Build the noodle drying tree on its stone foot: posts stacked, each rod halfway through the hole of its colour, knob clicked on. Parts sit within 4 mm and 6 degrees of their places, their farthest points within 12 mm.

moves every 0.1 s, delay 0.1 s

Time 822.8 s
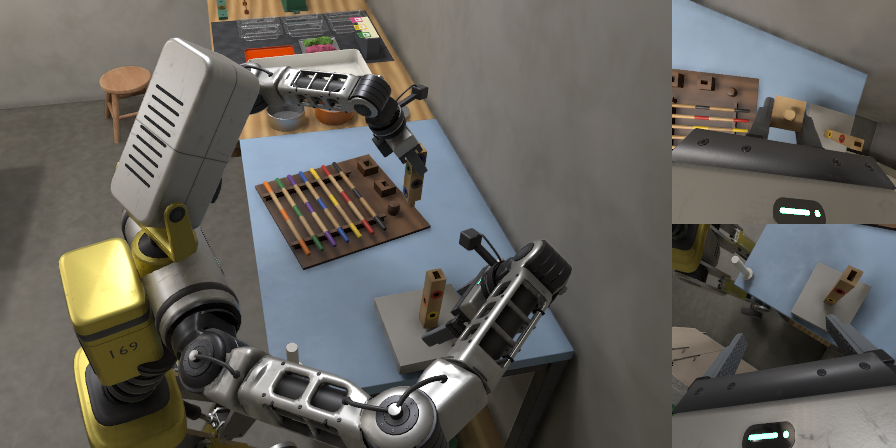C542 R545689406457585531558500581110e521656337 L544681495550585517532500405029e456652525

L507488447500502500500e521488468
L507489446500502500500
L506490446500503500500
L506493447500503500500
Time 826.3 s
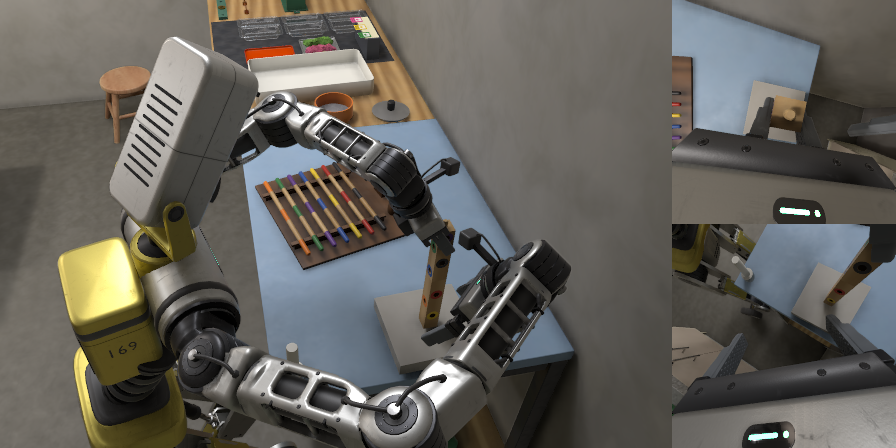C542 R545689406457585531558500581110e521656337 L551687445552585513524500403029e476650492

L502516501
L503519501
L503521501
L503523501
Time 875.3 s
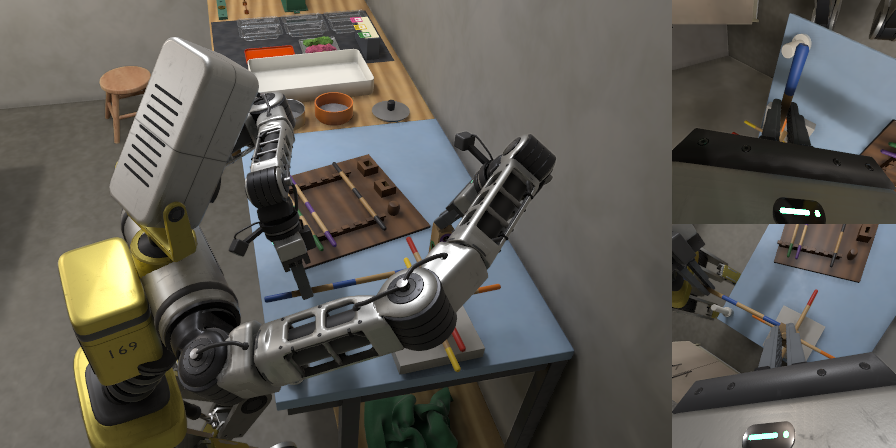C542 R547673446457584532559499581008e527646374 L488705430529591470476537590010e467665518

L505500501
L503501501500500499500
hold
hold
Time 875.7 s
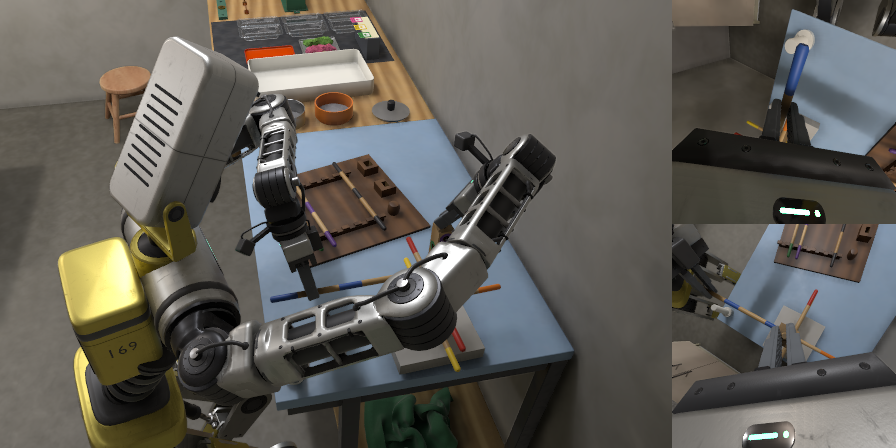C542 R547673446457584532559499581008e527646374 L490705430529591469478537590010e467666518

hold
L501499500
hold
L503499500
L504499501
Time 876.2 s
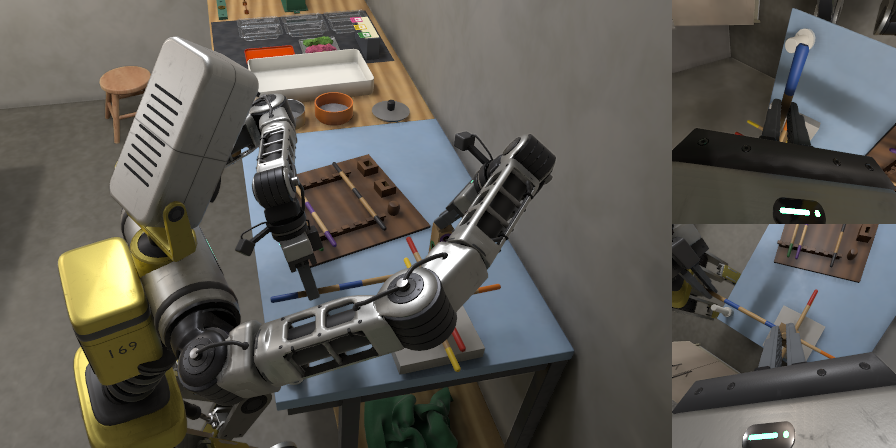C542 R547673446457584532559499581008e527646374 L490704430529591469478537590010e467666518

L505499501
L506500501
L506501501
L506501502
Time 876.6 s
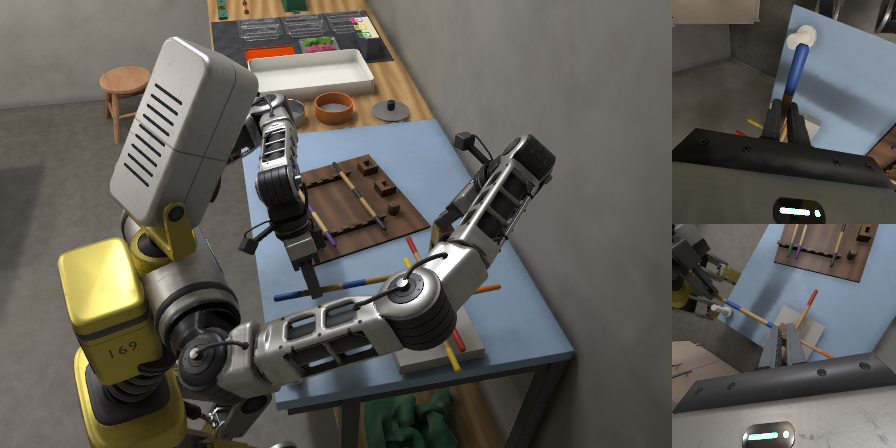C542 R547673446457584532559499581008e527646374 L492704430529591469478537590010e467666518

L506500502
L505500501
hold
hold
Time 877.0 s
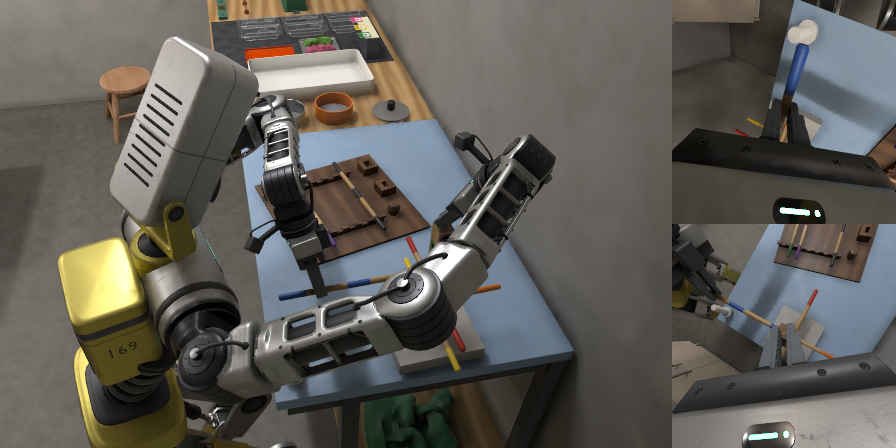C542 R547673446457584532559499581008e527646374 L494704430529591469478537590010e467666518

hold
L504500501
L508500502
L516501503
L523501505500499500500
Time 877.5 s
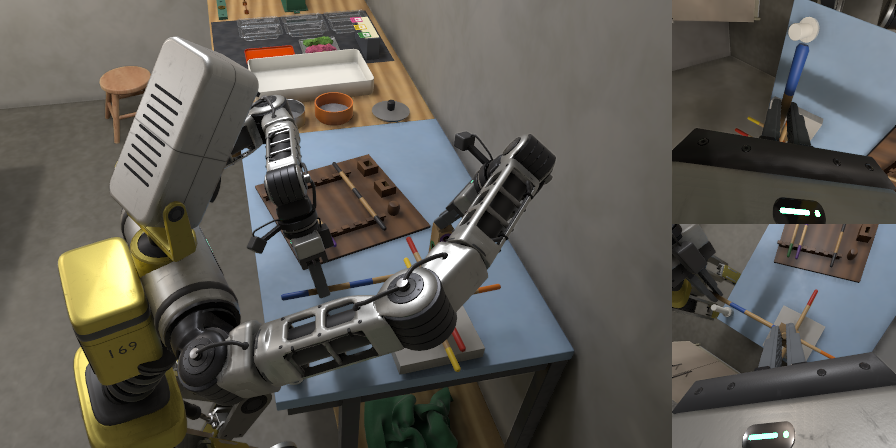C542 R547673446457584532559499581008e527646374 L496704431529591469478537590010e467667518

L529501507
L534500508
L536500508
L536500509
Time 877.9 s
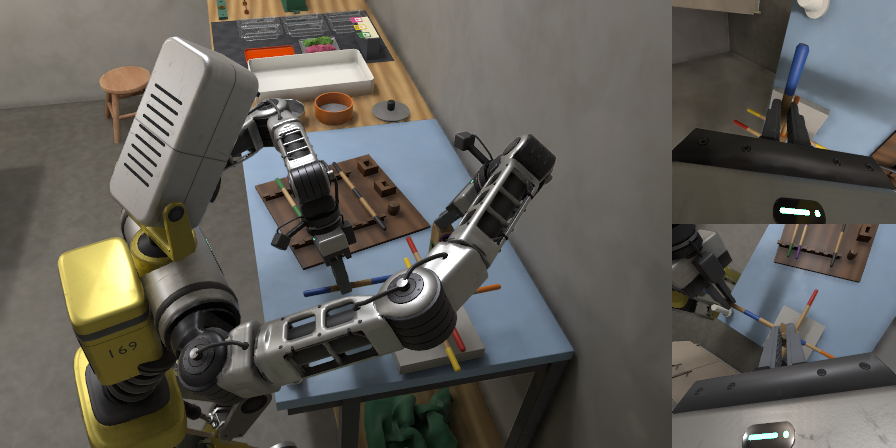C542 R547673446457584532559500581008e527646374 L507704433529591470477537590010e468668517

L536501509
L536501509
L533501508
L528500507
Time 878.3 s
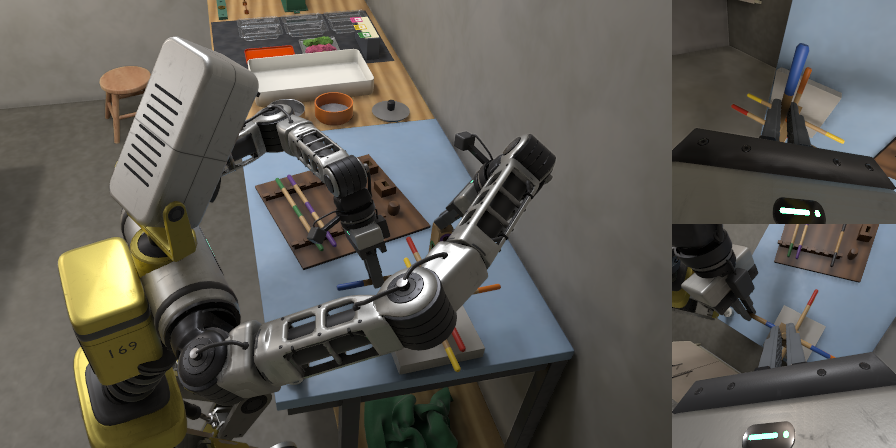C542 R547673446457584532559500581008e527646374 L522704437529591470477537590010e470670514

L520500505
L512500503e502497496
L506500501
L503500501
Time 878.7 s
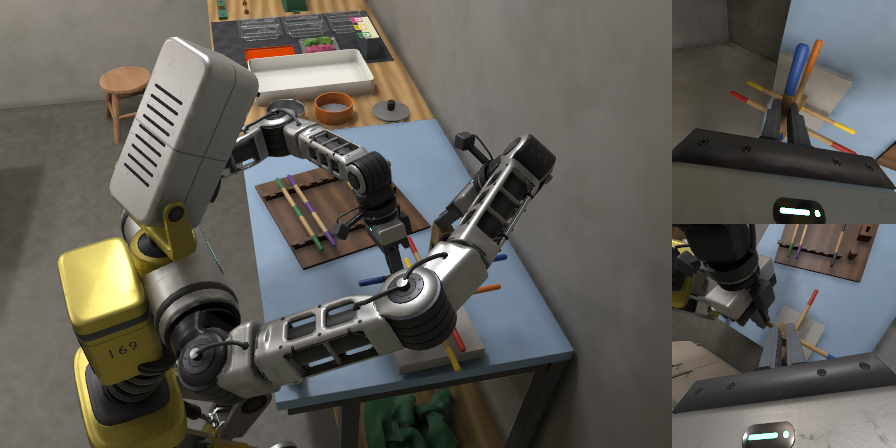C542 R547673446457584532559500581008e527646374 L531704439529591470477537590010e472671512

hold
hold
L501501500500500500516
hold
hold
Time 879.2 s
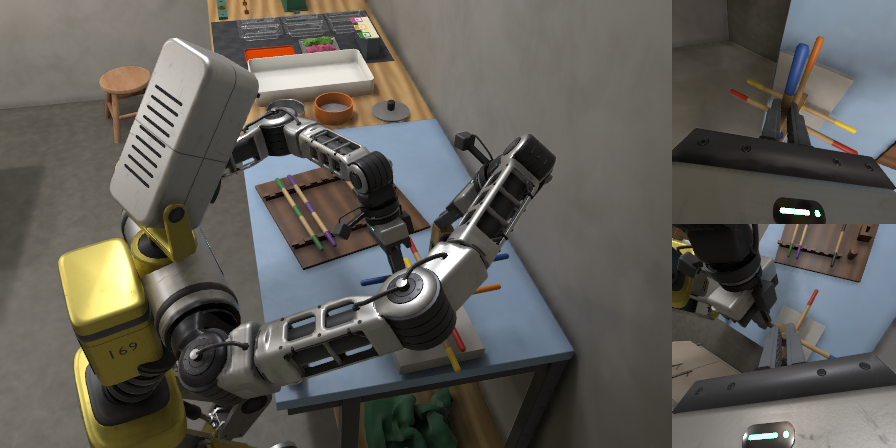C542 R547673446457584532559500581008e527646374 L531704440529591470477537590016e472670512

L500500500
L499498501
L498495503
L495491508500497501500
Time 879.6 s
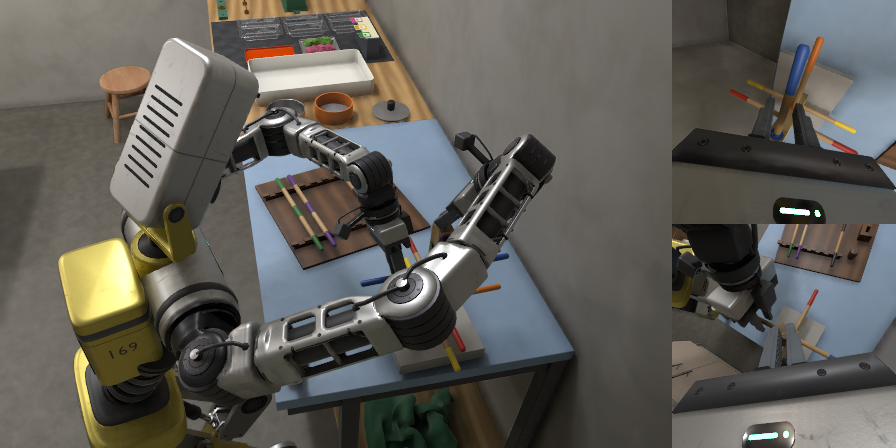C542 R547673446457584532559500581008e526646374 L531704440529591470477537590026e472670512

L490487515501494502500
L487487525501491503500
L485491536502487504500
L485497543502484506500
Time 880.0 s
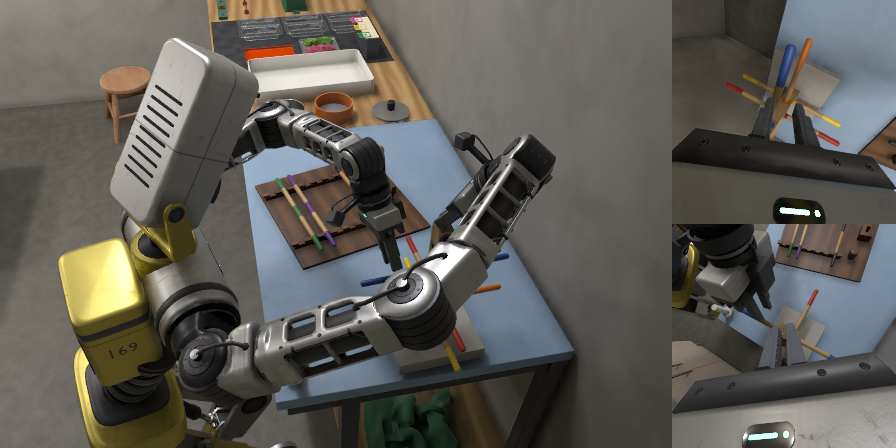C542 R547673446457584532559500581008e527646374 L527699446530592473469536588026e469667516

L486502547501483506500e477495525
L489506549501482506500
L491508550501482506500
L491510549501483507500
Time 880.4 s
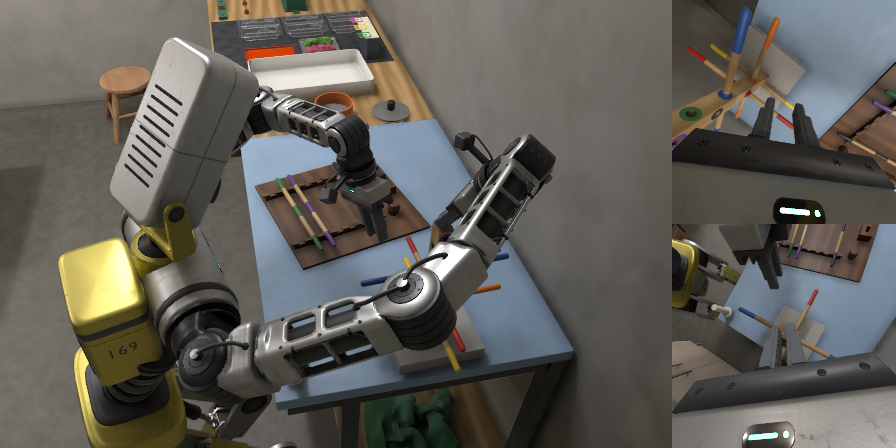C542 R547673446457584532559500581008e527646374 L521699465528594482446531578026e459666527

L492511549500483507500
L493512548500482506500
L494512548500482506500
L494512548499483506500e479503513
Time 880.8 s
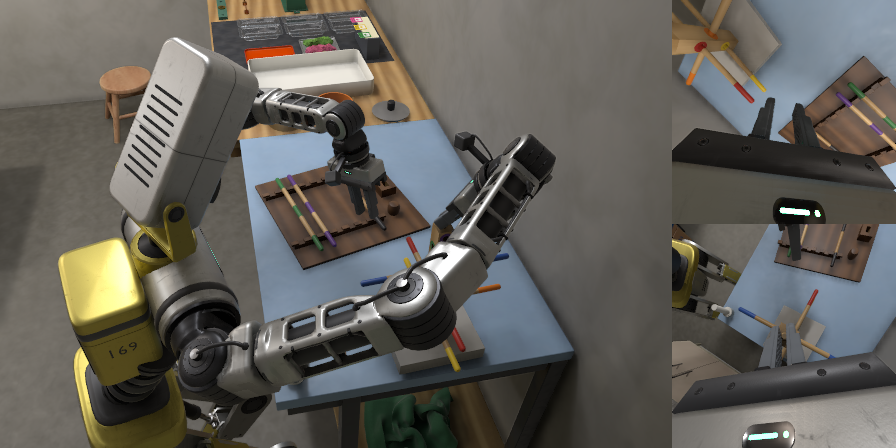C542 R547673446457584532559500581008e527646374 L517703486523597488425525561026e449669535

L494513548499483506500e479502512
L494513548498482506500
L494514547498482506500
L495515547498482506500
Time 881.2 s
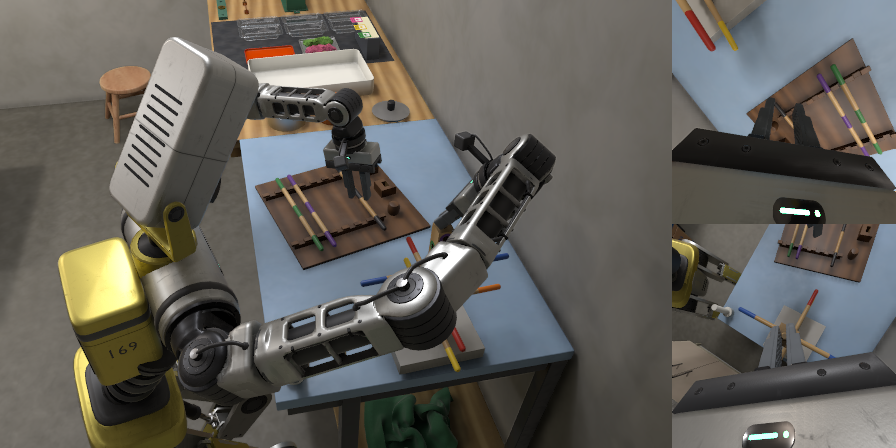C542 R547673446457584532559500581008e527646374 L514708506517598491410519539026e440670540

L495515547498483505500
L495515546497483505500
L496516546496482505500
L496517546496482505500
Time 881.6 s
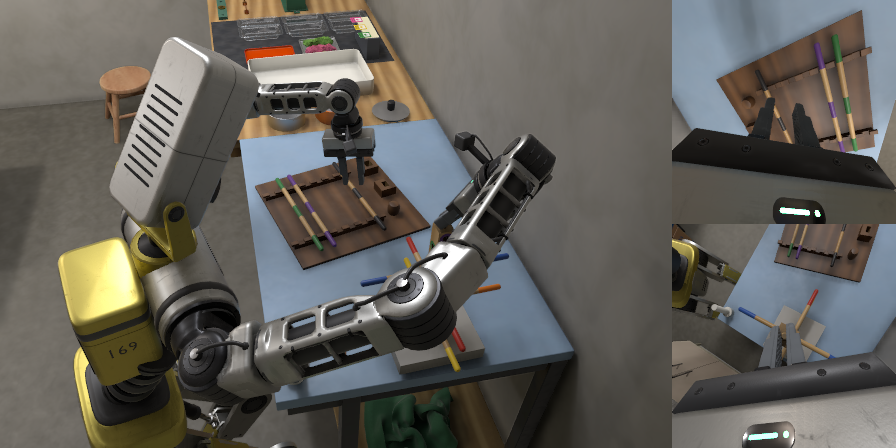C542 R547673446457584532559500581008e527646374 L511714526512599491402513514026e435674543

L496517545496483504500e497503501
Re501502499 L496517545496483503500e499502500
L497517545496482503500
L498520542496482503500
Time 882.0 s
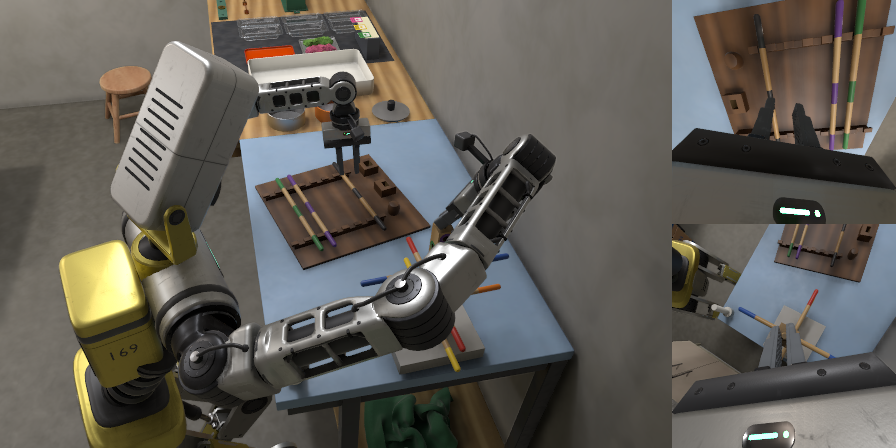C542 R547673446457584532559500581008e526646375 L509721546508599487401507487026e433676543

L498524539496483503500
L498524533496486502500
L499522525497489502500
L500518515498493501500
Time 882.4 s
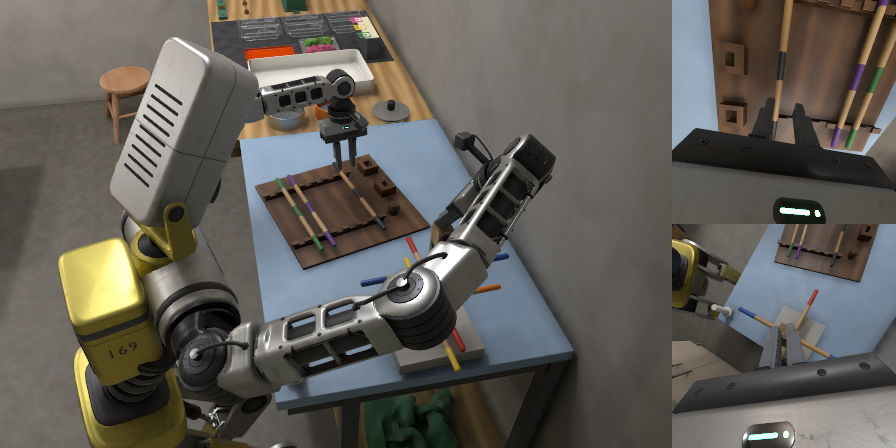C542 R547673446457584532559500581008e527646374 L507730562508598482407501464026e437680542

L501511507500496500500
L501506503
hold
hold
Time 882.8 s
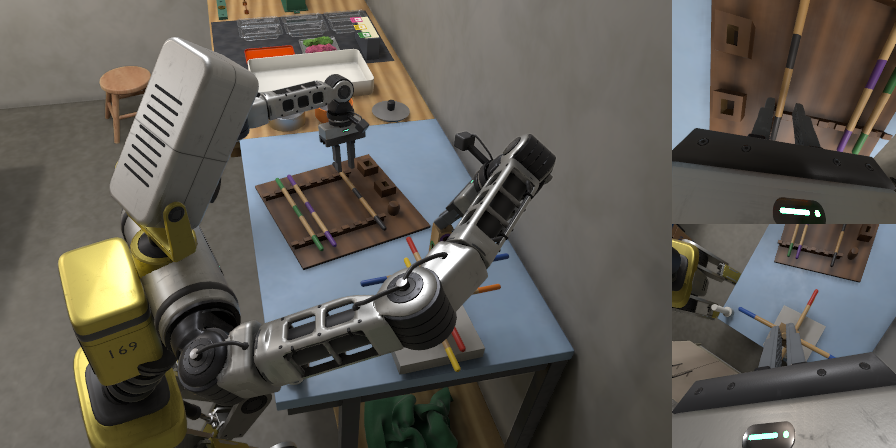C542 R547673446457584532559500581008e527646374 L507735566509598481410500457026e440682541

hold
L501504500
L501508500
L501515499
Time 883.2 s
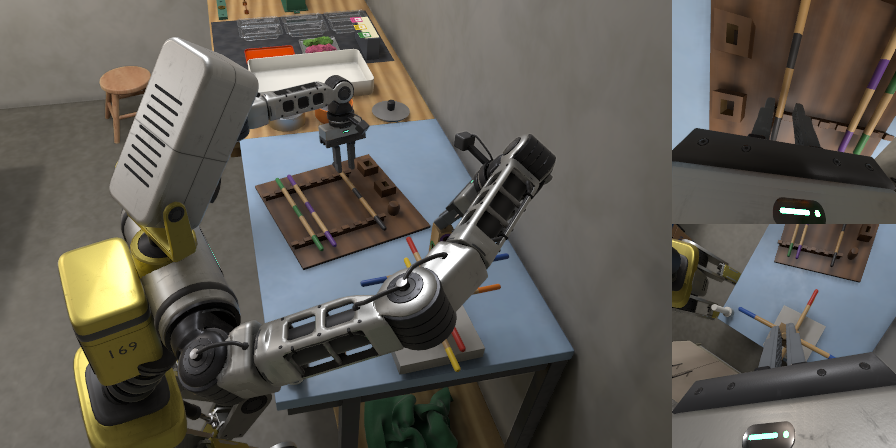C542 R547673446457584532559500581008e527646374 L507737566509598481410500457026e440682541

L502519499500501500500
L502519500
L501515500
L500510500
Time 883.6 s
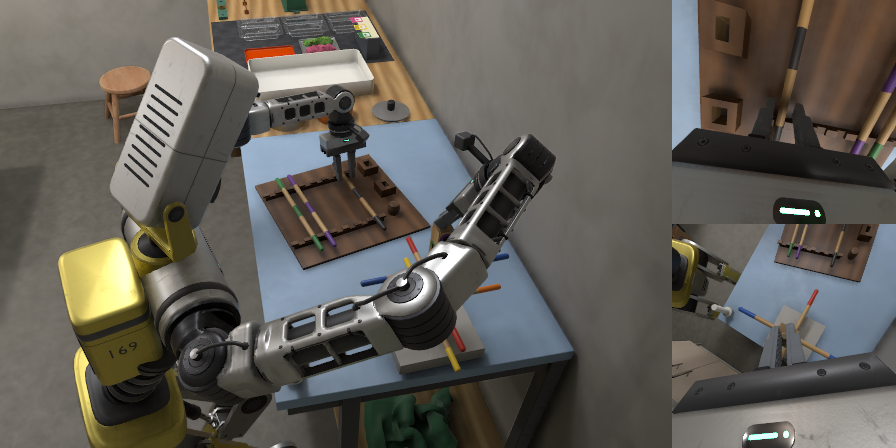C542 R547673446457584532559500581008e527646374 L508744566509598481409500458026e441685540

L500506500
hold
L501501500
L501500500500500501474
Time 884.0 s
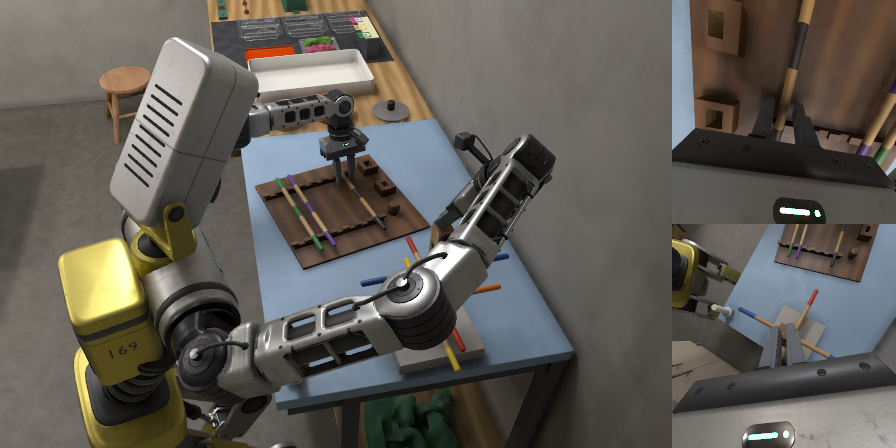C542 R547673446457584532559500581008e527646374 L507746566509598481409500458026e441686540

hold
hold
L500501501
L500500501
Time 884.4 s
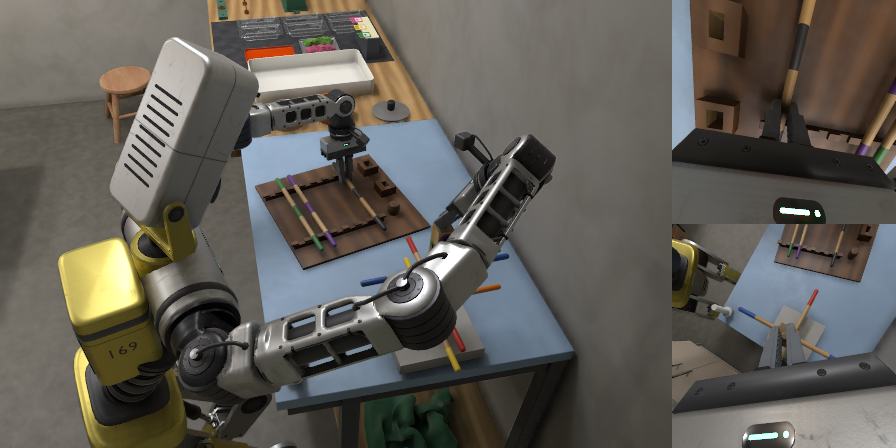C542 R547673446457584532559500581008e527646374 L508745566508598481409500458010e441686539

L500497501
L501491500
L501482500
L501476500
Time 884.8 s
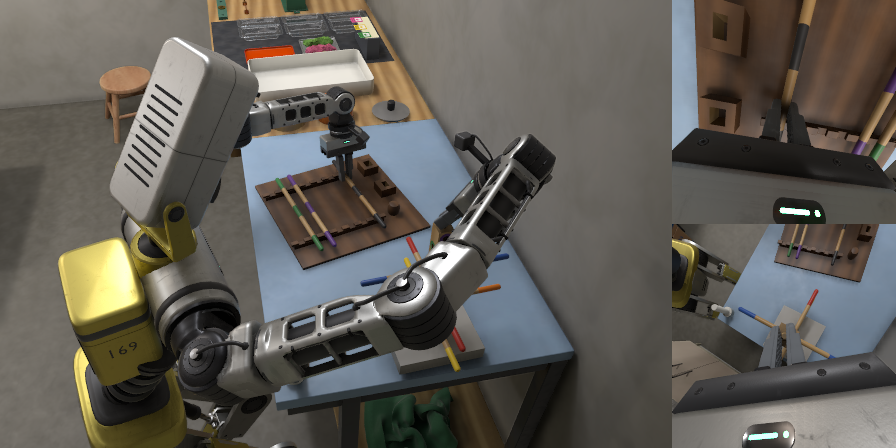C542 R547673446457584532559500581008e527646374 L508743566508598481409499458010e441686540

L501478500e497487501
L501485500
L500492500
hold
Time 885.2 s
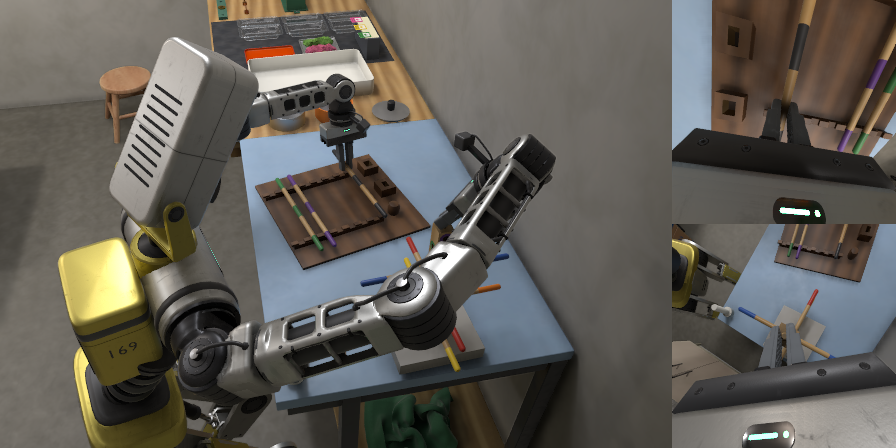C542 R547673446457584532559500581008e527646374 L508735566508598482409500458010e441681540

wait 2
L501501500
L501500500
L502496498500500499500
L503489496500501498500
R501508500 L506480490501502497500
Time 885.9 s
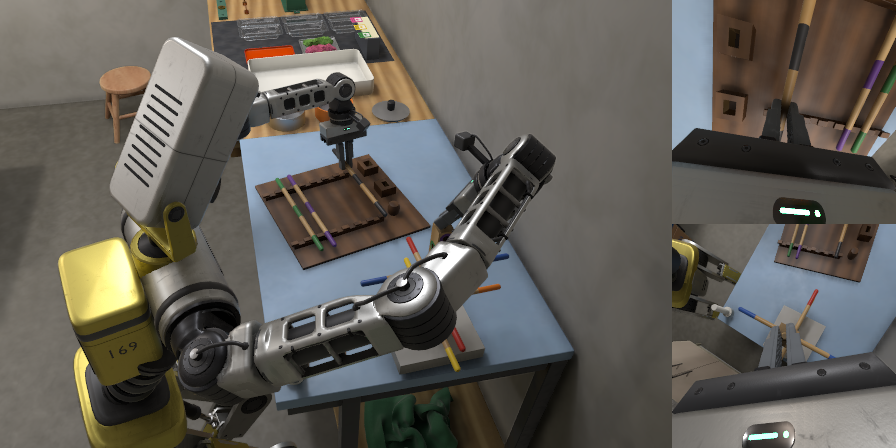C542 R547673446457584532559500581008e527646374 L508734566509598481409500458010e440681540

L509472482502503495500
L514467473502503494500
L516466466502503493500
L519468461502504493500e497487501
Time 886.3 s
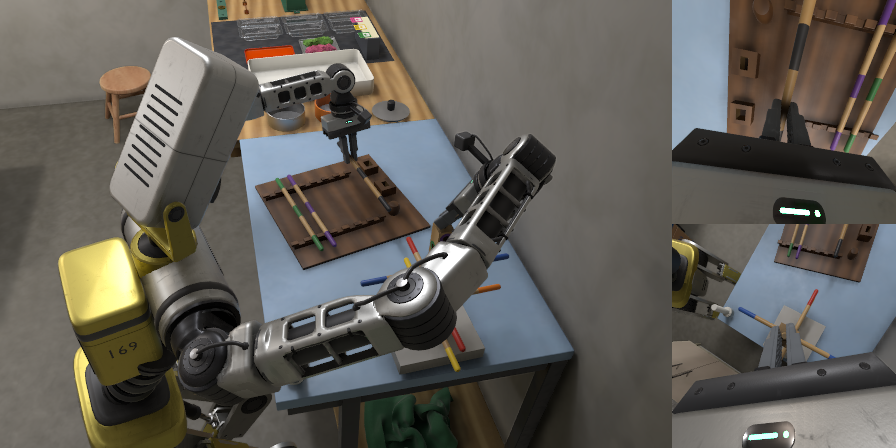C542 R547673446457584532559500581008e527646374 L511723559515598484408507461010e436677542

L519472459503504493500
L521475457502504493500
L521477455502504492500
L521478454502504492500
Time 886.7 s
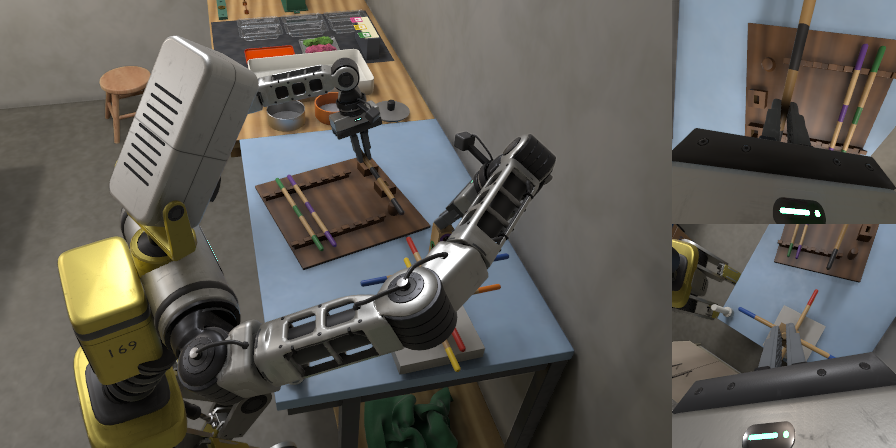C542 R547673446457584532559500581008e527645374 L519710541524596487408519467010e436673542

L521479454502504493500
L521482454501504493500e514490492
L520484454501504493500
L516488458501503494500
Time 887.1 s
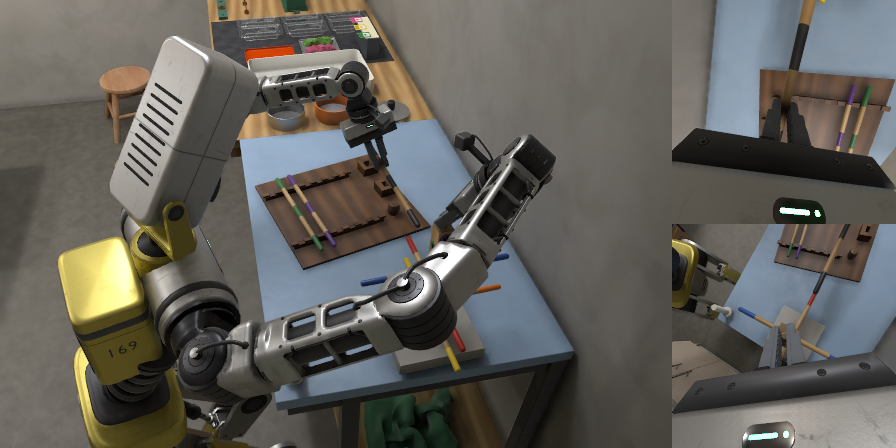C542 R547673446457584532559500581008e527646374 L528701522534593488408530473010e441670539

L514491464501503495500
L510495475501502496500
L506498484
L503500491
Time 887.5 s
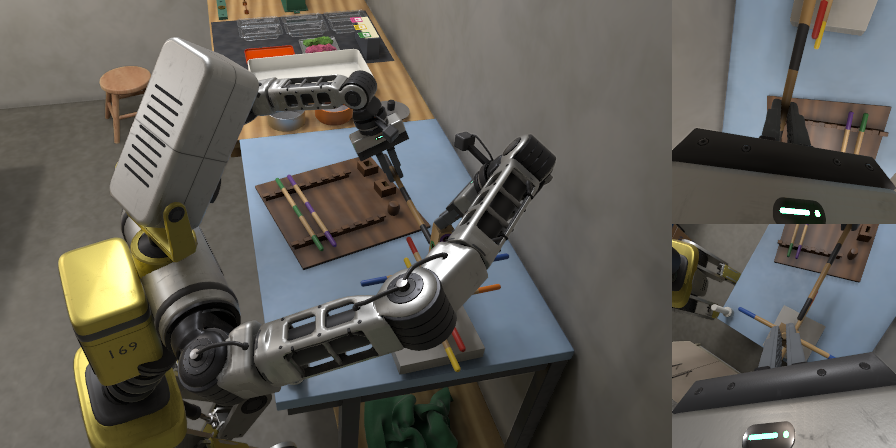C542 R547673446457584532559499581008e527646374 L534697506540591488410537477010e447668536

L502500495
hold
L501501500
hold
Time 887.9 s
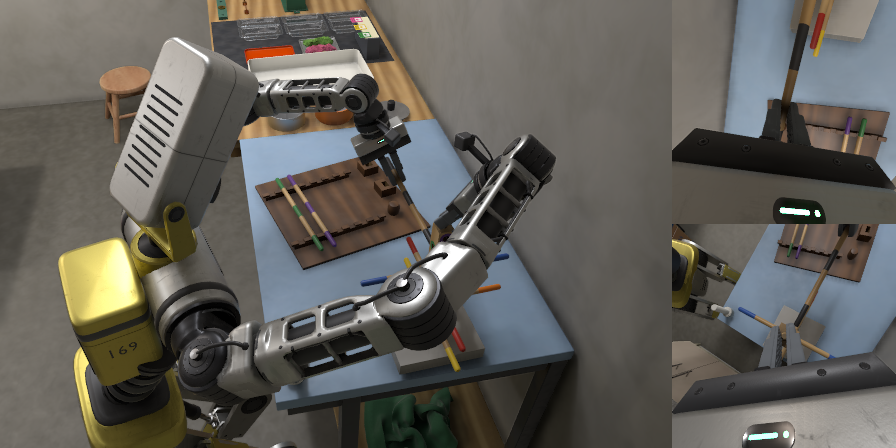C542 R547673446457584532559499581008e527646374 L535696504541591488410538477010e448667535

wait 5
L501501500
L500502499
L500502498
L501502497
L501501496
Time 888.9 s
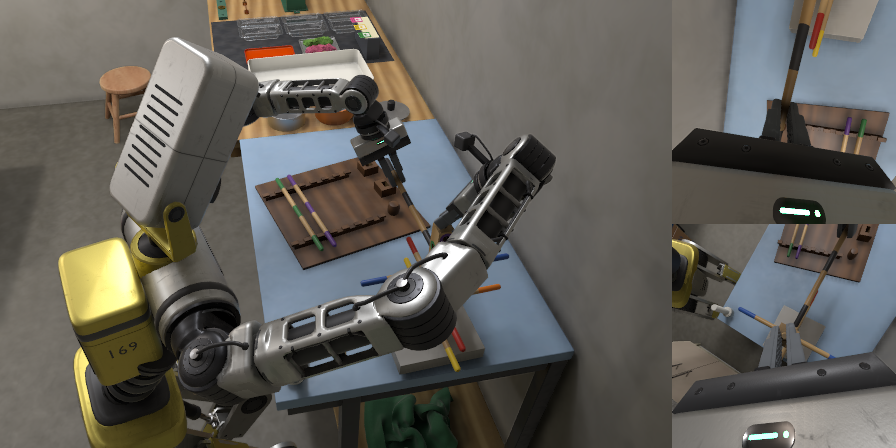C542 R547673446457584532559499581008e527646374 L535697503541591488410538477010e448668535

L501501495
L502500495
L503500495
L502501496
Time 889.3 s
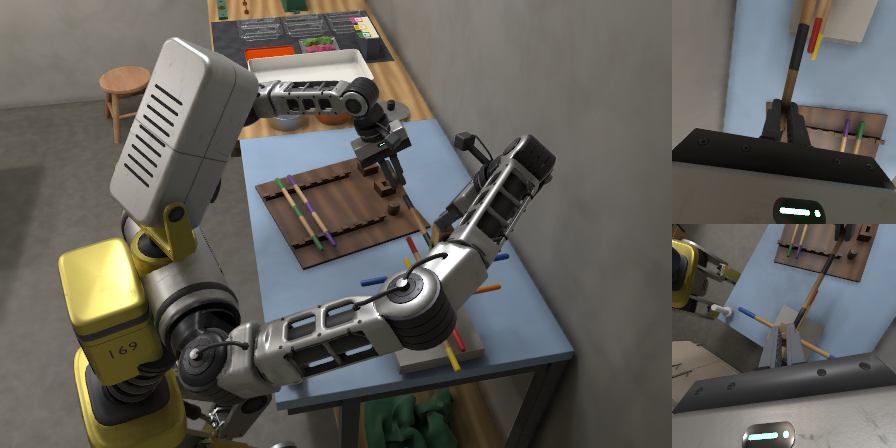C542 R547673446457584532559499581008e527646374 L535697501541591488410538477010e449668535

L502501496
L502501496
L502500497
L501500498
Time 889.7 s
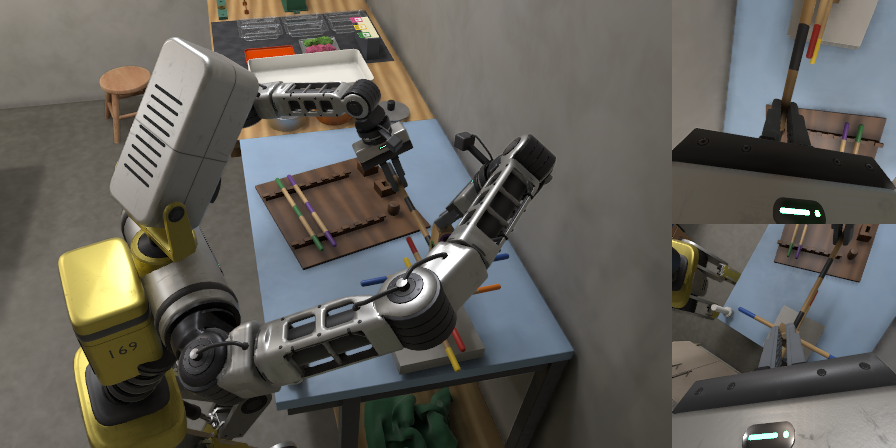C542 R547673446457584532559499581008e527646374 L535697499541591488410538477010e450668534

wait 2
L501501500
hold
L501501499
L501500497
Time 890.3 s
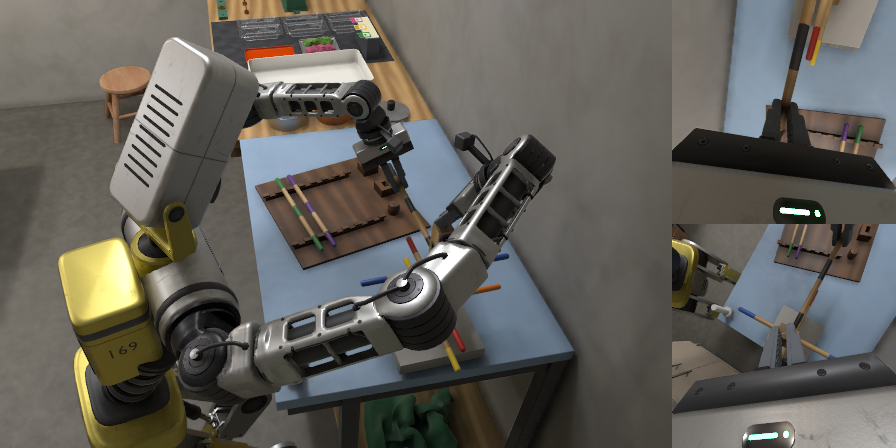C542 R547673446457584532559499581008e527646374 L536697499541591488410538477010e450668534

L503499492501500500500
L505499485
L506500477501500501500e511492490
L508500470
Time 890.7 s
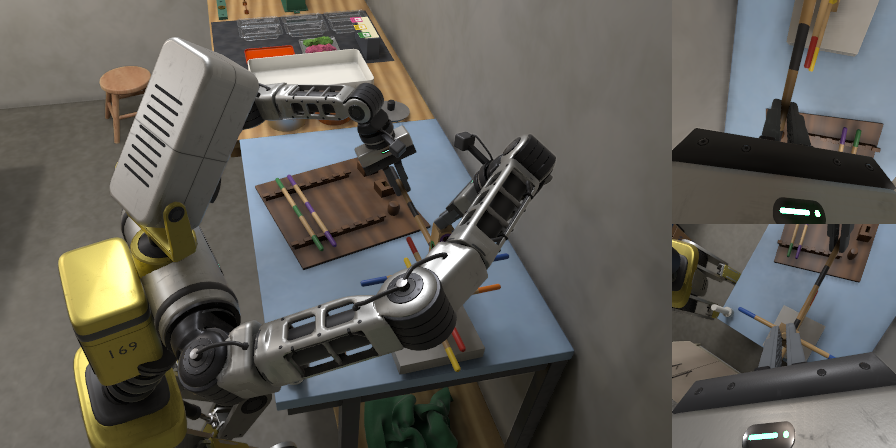C542 R547673446457584532559499581008e527646374 L537697494541591489410538478010e452667533

L509500465
L510501464
L510501463
L510500463
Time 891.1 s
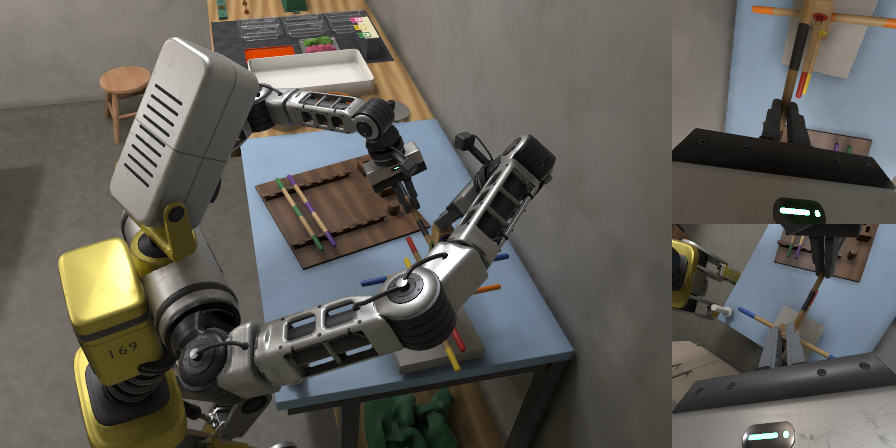C542 R547673446457584532559499581008e527646374 L541697480540591490410537478010e460664526

L509500465
L508501469
L507501476
L505501484
